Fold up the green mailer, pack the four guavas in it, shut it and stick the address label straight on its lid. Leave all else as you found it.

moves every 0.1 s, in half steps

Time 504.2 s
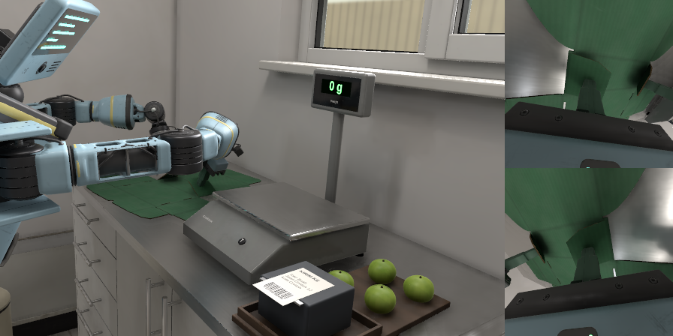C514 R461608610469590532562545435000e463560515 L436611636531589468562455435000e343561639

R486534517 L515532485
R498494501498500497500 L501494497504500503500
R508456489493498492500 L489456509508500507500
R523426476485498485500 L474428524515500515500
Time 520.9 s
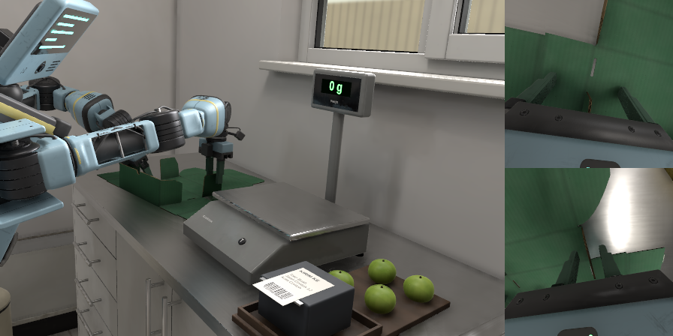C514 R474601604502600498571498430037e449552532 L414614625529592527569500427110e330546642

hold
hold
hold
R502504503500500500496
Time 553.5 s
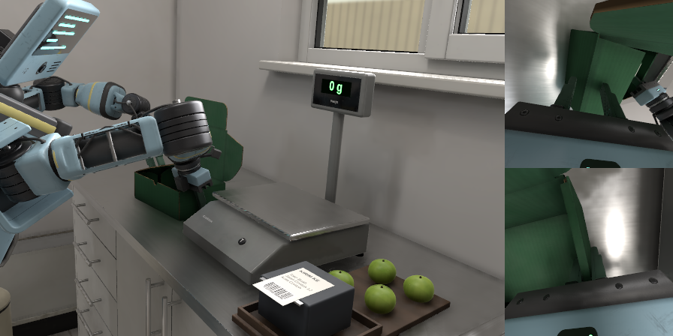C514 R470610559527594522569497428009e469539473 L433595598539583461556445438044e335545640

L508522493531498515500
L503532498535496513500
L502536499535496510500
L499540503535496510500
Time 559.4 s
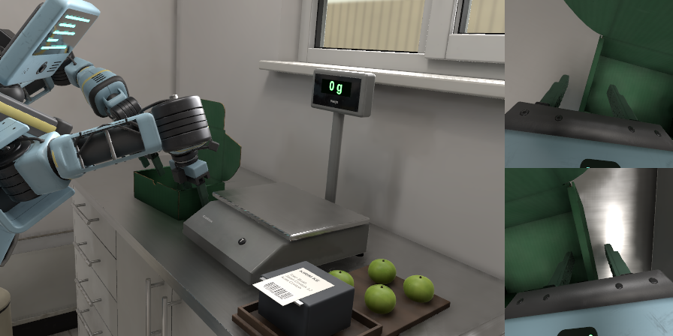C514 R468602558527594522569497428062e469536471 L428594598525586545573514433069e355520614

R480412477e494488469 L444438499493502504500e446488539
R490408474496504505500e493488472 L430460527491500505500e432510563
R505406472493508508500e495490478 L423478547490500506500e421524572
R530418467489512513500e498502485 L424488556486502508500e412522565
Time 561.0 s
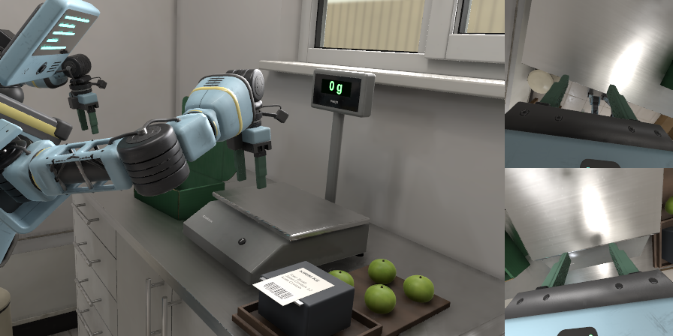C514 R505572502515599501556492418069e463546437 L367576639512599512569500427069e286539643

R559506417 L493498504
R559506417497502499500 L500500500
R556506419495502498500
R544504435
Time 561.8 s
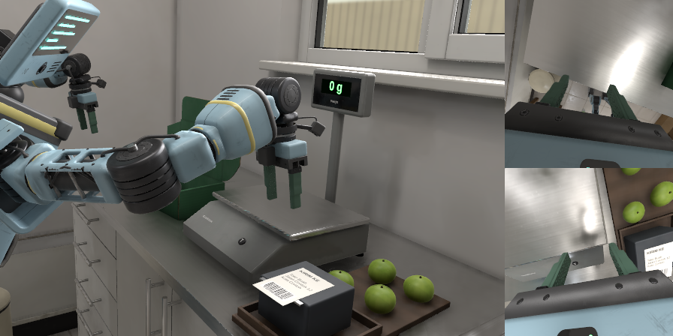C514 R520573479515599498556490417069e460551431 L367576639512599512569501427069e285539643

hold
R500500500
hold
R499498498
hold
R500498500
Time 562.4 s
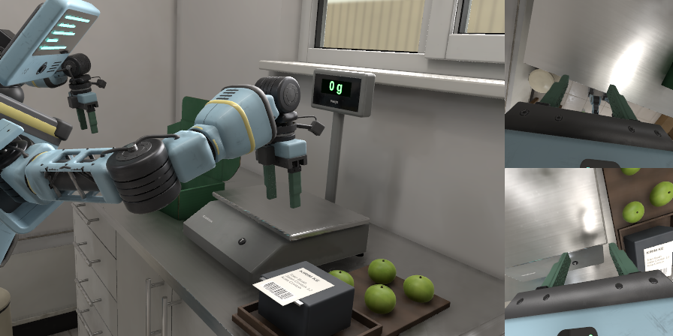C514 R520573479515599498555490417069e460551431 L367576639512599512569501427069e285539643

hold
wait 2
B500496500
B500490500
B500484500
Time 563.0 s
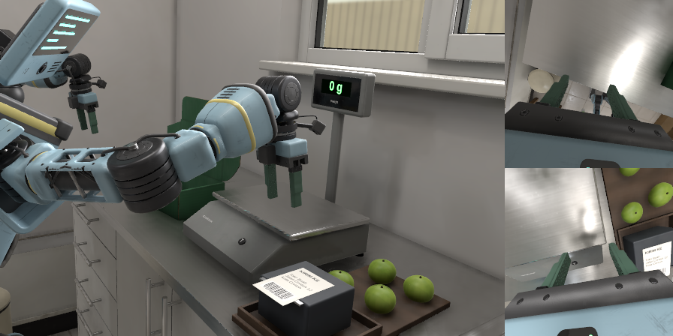C514 R521573478515599498555490417069e462551430 L368576638512599512569500427069e287539642

B501478500
B501474500
B501470500
B501467500
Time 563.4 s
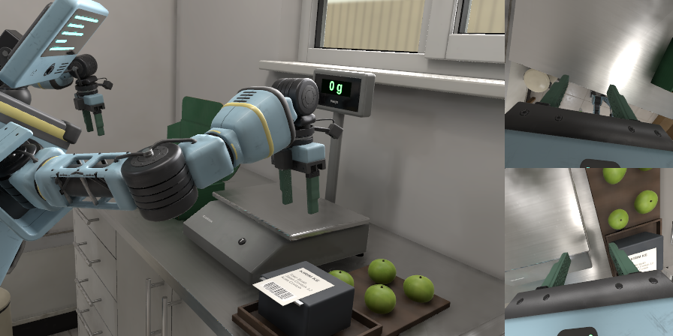C514 R528573471515599498555490417069e469551422 L375576631512599512569501427069e294539634

B501466500
B500466500
B500468500
B501471500
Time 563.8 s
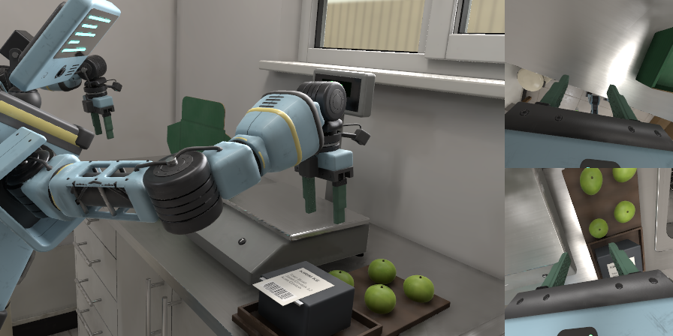C514 R540573459515599498555490417069e480551411 L386576619512599512569501427069e305539623

B501475500
B501480500
B500487500
B500494500
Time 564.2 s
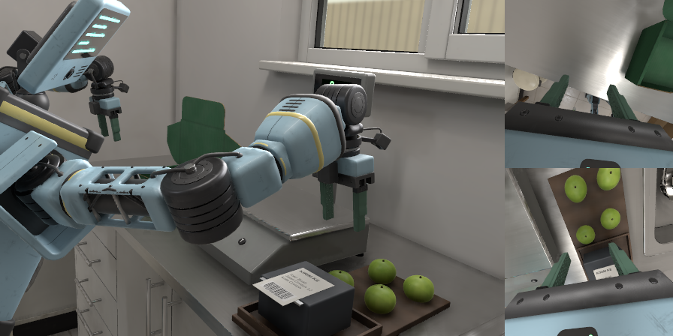C514 R547573453514599498555491417069e486551405 L393576613511599512569501427069e311539617

hold
hold
hold
hold
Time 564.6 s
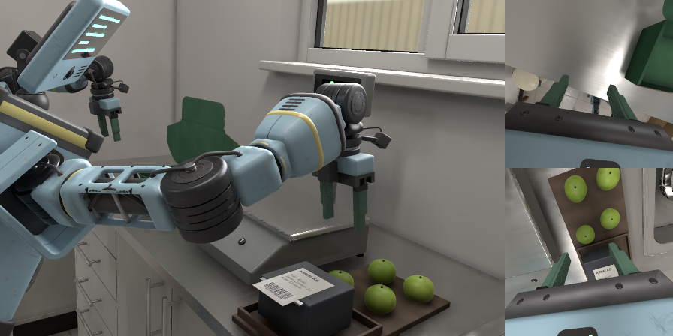C514 R546573453515599498555490417069e486551405 L393576613512599512569501427069e312539617

hold
R501524502500502500500
R504548503500504500500
R506572503501506502500
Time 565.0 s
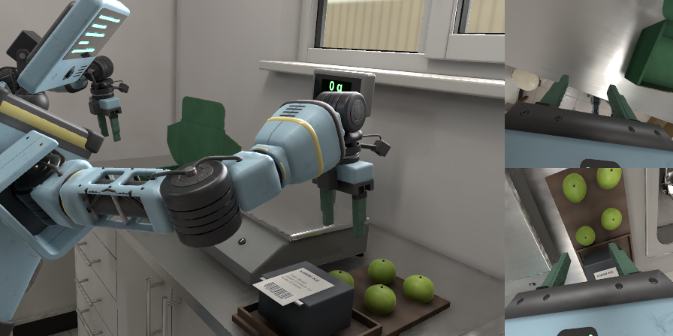C514 R547578453515599498554490417069e486553404 L393576613512599512569501427069e312539617

R507586505503508501500
R507588505503508501500
R505582504502508499500
R504566503
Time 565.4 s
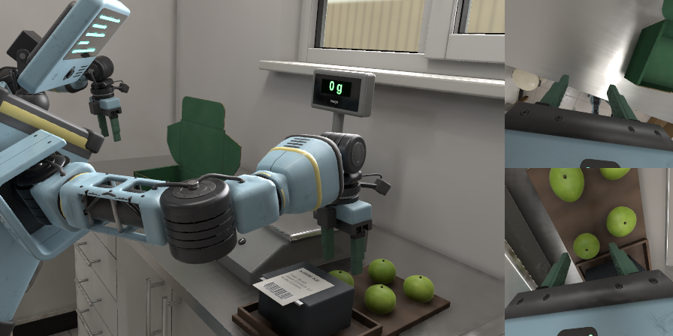C514 R549597455514599499550492414069e486558402 L393576613512599512569501427069e312539617

R503550501500502500500
R500540500
R499534498
R499520498
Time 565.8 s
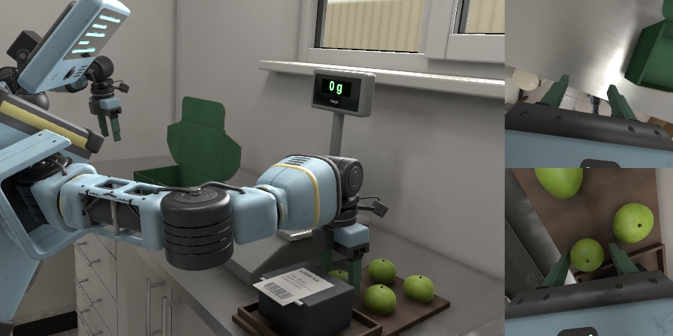C514 R549607455514599499549492413069e485560401 L393576613512599512569501427069e312539617

R500508500
hold
hold
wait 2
R500498500
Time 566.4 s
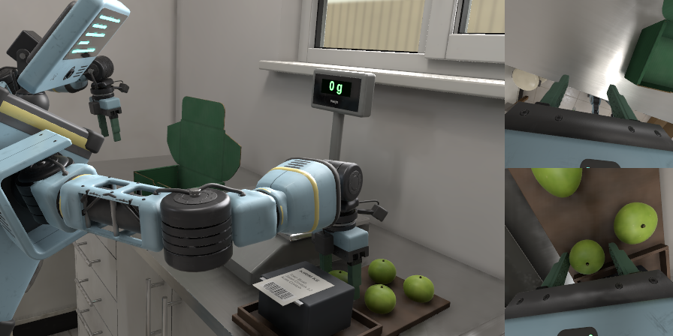C514 R549608455514599499549492413069e485560401 L393576613512599512569501427069e312539617

hold
R498498501
hold
R500500500
hold
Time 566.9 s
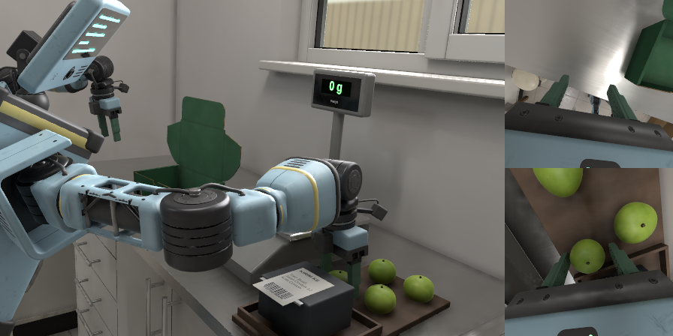C514 R549607455514599499549492413069e485560401 L393576613512599512569501427069e312539617

R500500500500500500497
hold
R500488500500500500497
R500462500
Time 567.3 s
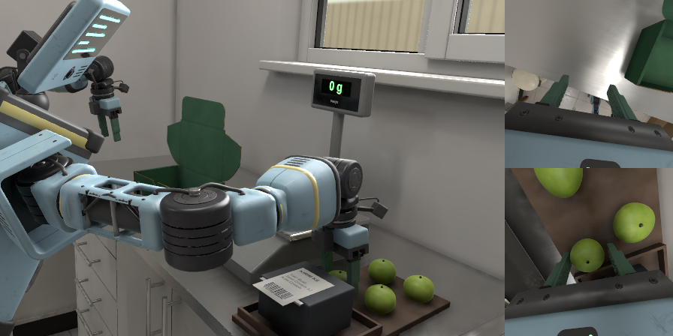C514 R549605455514599499549492413063e485560401 L393576613512599512569501427069e312539617

R501436502500500500497
R501416502e502472512
R496406505500500500497e506468515
R489402513
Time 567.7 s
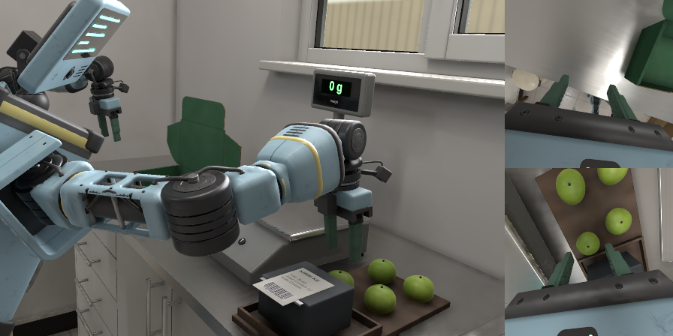C514 R548586455514599499549492413057e486555403 L393576613512599512569501427069e312539617

R473418533501498502497
R454440558
R440464572502498499497
R435482580502496499500
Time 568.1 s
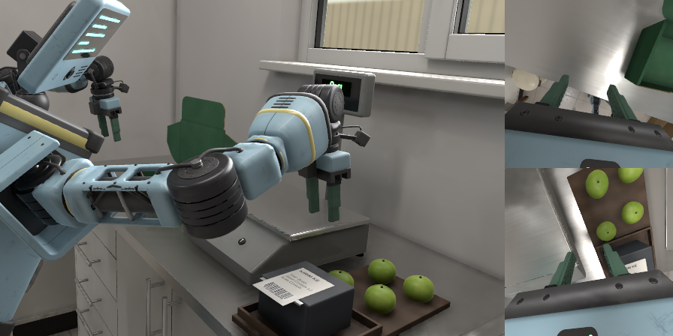C514 R537575468515599500550492414051e488550407 L393576613512599512569501427069e312539617

R433492581503496501497
R433494581e509478529
R433494581503498501497e509474532
R432492584503496501500e510470543
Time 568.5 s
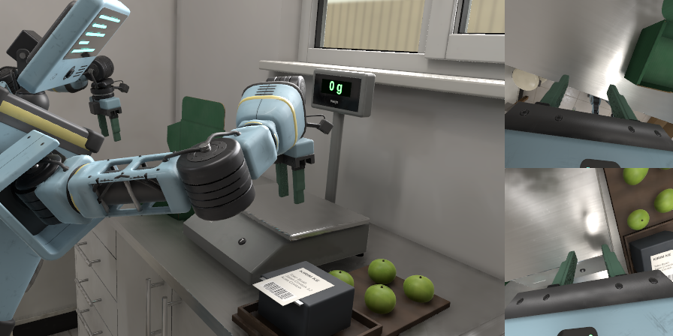C514 R523573486516599502552494415045e490546414 L393576613512599512569501427069e312539617

R433494581503496501497
R431492582
R433494581503498501497
R432494584503496501500
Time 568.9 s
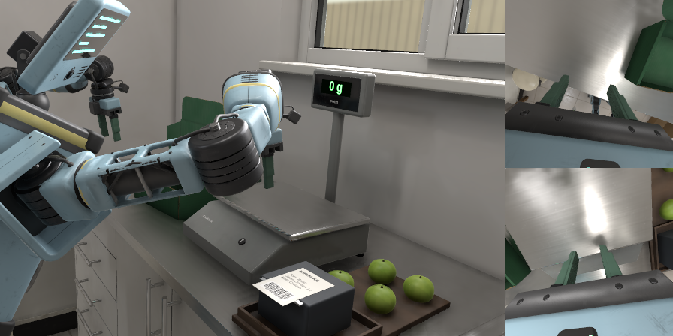C514 R510572502516599504553494416039e493540425 L393576613512599512569501427069e312539617

R433492581503496501497e503466567
R433492581
R431492582503498501497
R432494584503496501500
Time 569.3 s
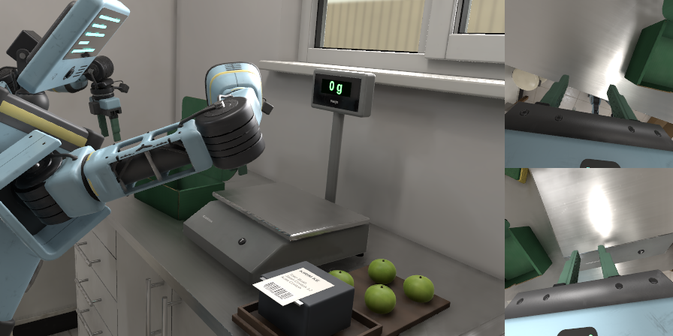C514 R493571522516599506555496417033e494534441 L393576613512599512569501427069e312539617

R434494583502496499497e488472578
R434494583502496499500e483472580
R434496583504496500497e479478582
R437502585504496500500e476484584
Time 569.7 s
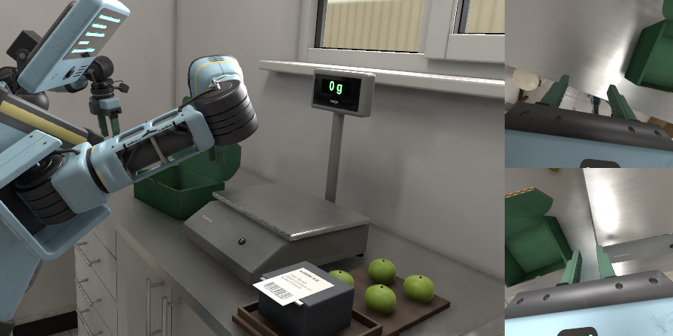C514 R479570541516598508558497419027e491528459 L393576613512599512569501427069e312539617

R440506586503496498497
R441512588503494496500
R445518590503492498497
R448520591505492497500
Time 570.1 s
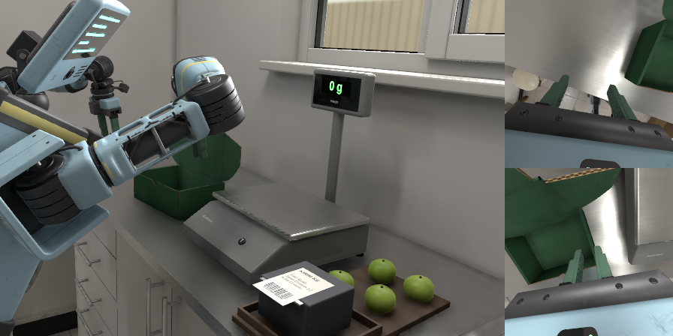C514 R467573561518598511562497421021e484527479 L393576613512599512569501427069e312539617

R449520590504492495497e453502581
R449520590504492495500
R449522590504492495497
R449524590504492495500
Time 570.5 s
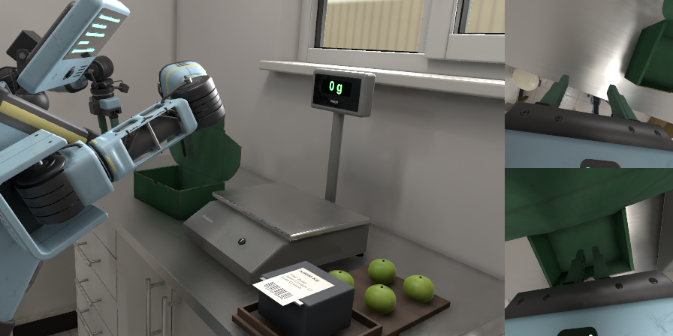C514 R455578581520597514566497425015e473529497 L393576613512599512569501427069e312539617

R455520580504494495497
R464516563503496498500
R478508539503496498497
R493502516
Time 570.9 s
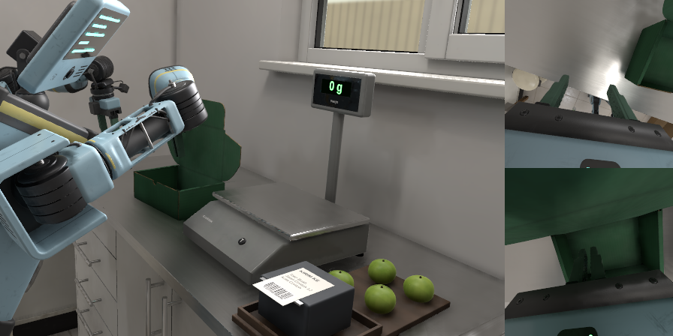C514 R448581593522596517569497428008e463533510 L393576613512599512569501427069e312539617

R501500502502500499497
hold
hold
R513494479498502501540
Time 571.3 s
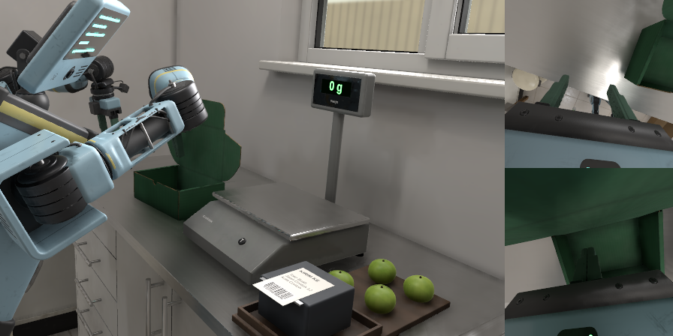C514 R449581592522596517569497427000e463533510 L393576613512599512569501427069e312539617

R528488452497504504540
R541482429497506504540e556480439
R547480416497506504540e559476426
R549478411496508505533e557480422
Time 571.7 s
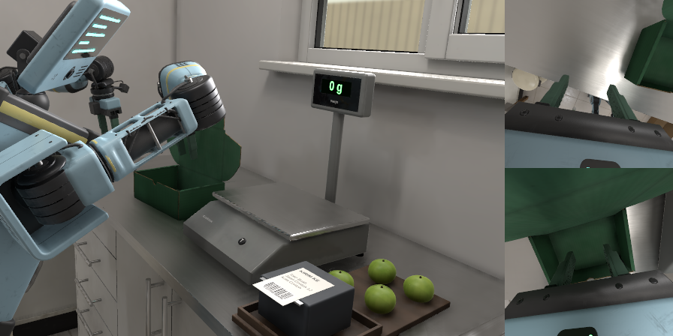C514 R457577578520597515566498425051e473529497 L393576613512599512569501427069e312539617

R549478411496508505500e552486421
R549478411496508505500e547488419
R551480410496508505500
R552480412495506503500
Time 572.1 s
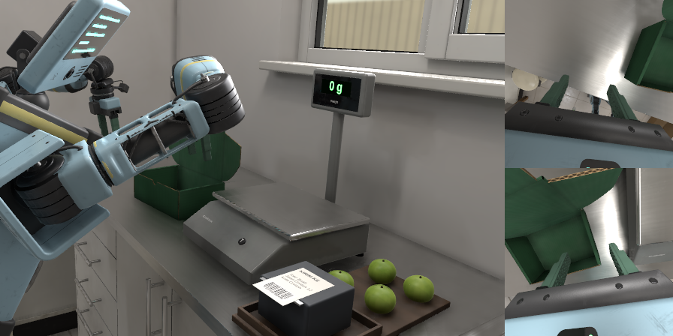C514 R469572556518598511561498420069e484527479 L393576613512599512569501427069e312539617

R554486413495506503500
R557488413497506502500
R561492416497506502500e526508415
R562498418e520510416
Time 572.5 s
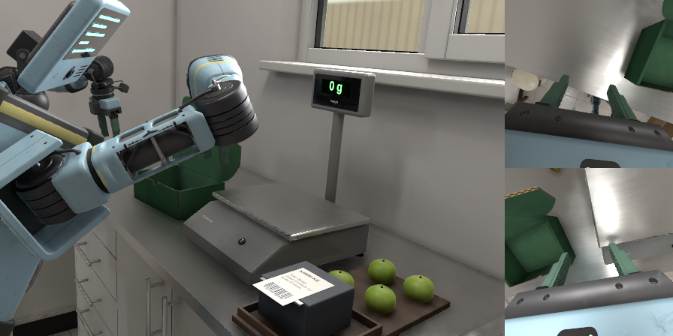C514 R482570537517598508557497418069e491528460 L393576613512599512569501427069e312539617

R563502419497502502500e516514418
R565504420497504502500
R566504422497504499500
R566506422497502499500
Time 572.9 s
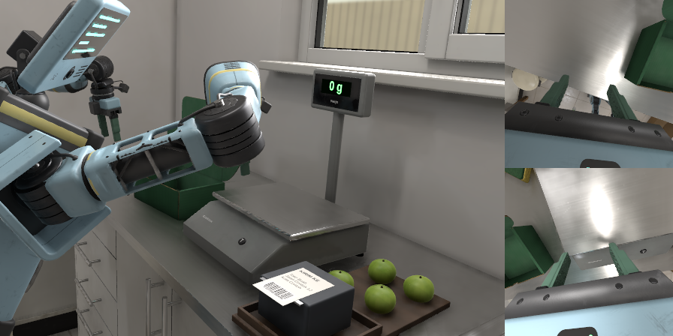C514 R496570519516599506555496417069e493533442 L393576613512599512569501427069e312539617

R565504420497502499500
R565504420497504499500e498524430
R567504419e494522435
R568504421498502501500e493524442
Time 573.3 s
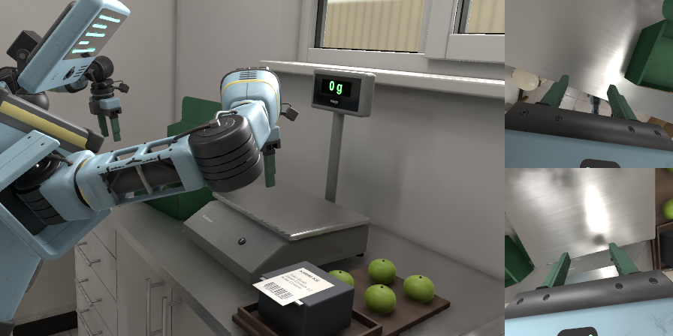C514 R510571501516599504554495416069e493539426 L393576613512599512569501427069e312539617

R568506421498504501500e492528445
R567506419497504499500e491524450
R565506420
R565504423497502499500
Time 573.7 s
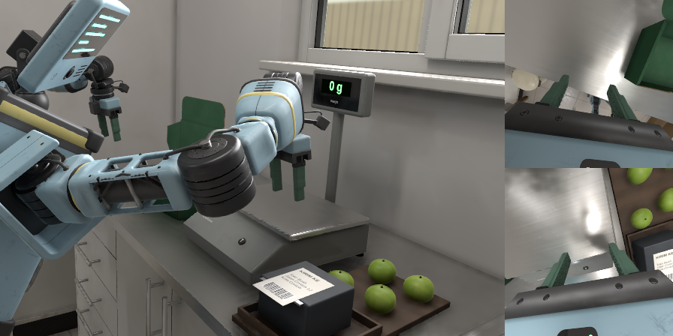C514 R525572484515599503552494415069e491545415 L393576613512599512569501427069e312539617

R565504420496504500500
R567504419
R568506421497502499500
R568510421497504499500
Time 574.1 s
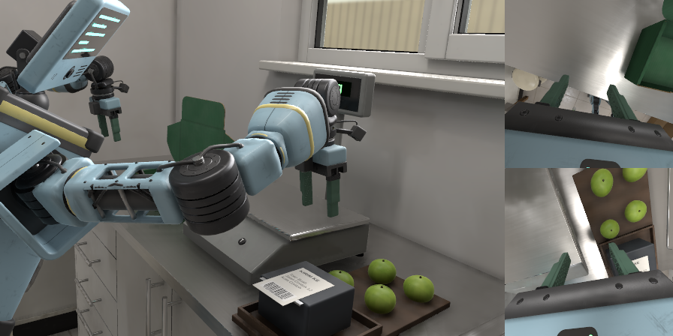C514 R539573466514599500550493414069e489549409 L393576613512599512569501427069e312539617

R562518427
R548544442
R533570461499502498500
R516572480
